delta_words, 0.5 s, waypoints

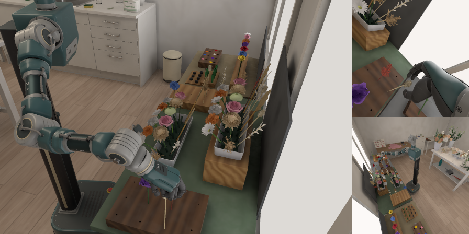R -13 644 506, -1 100 2, 100 1 -2, 36, tips 15 22 124, 23 72 125, 6 72 125, -10 40 66, -21 39 59. Base. Camera 893, 1 59 81, 100 -3 0

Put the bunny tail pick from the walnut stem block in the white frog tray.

R up 1 tipaway 0 close 11t500507500i500496500m500495500r500500500l500500500 B500500500
